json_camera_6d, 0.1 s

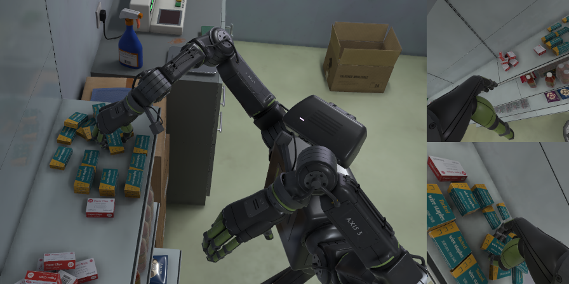R -264 -3 1411, -14 51 85, -94 19 -27, 34, tips 15 21 125, 24 70 126, 6 70 126, -10 40 66, -22 39 59. L 47 181 991, -8 69 72, 97 -11 21, 96, tips 15 12 123, 21 -106 124, 4 -106 125, -13 -107 122, -28 -104 102. Base. Camera 2302, 8 -69 -72
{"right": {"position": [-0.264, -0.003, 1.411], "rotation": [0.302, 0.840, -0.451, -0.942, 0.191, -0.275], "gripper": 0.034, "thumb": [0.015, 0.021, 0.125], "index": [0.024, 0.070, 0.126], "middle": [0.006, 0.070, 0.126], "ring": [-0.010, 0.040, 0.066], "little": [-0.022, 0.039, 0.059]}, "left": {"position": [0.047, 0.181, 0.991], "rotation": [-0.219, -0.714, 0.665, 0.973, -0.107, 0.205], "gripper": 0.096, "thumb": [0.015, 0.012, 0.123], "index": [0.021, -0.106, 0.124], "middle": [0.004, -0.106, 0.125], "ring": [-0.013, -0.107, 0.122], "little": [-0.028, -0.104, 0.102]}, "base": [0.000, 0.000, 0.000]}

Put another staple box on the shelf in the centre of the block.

{"right": {"position": [-0.263, -0.007, 1.405], "rotation": [0.301, 0.840, -0.451, -0.942, 0.190, -0.275], "gripper": 0.018, "thumb": [0.016, 0.033, 0.122], "index": [0.023, 0.065, 0.124], "middle": [0.006, 0.066, 0.123], "ring": [-0.010, 0.040, 0.063], "little": [-0.021, 0.039, 0.057]}, "left": {"position": [0.047, 0.181, 0.992], "rotation": [-0.219, -0.714, 0.665, 0.973, -0.107, 0.205], "gripper": 0.096, "thumb": [0.015, 0.012, 0.123], "index": [0.021, -0.106, 0.124], "middle": [0.004, -0.106, 0.125], "ring": [-0.013, -0.107, 0.122], "little": [-0.028, -0.104, 0.102]}, "base": [0.000, 0.000, 0.000]}
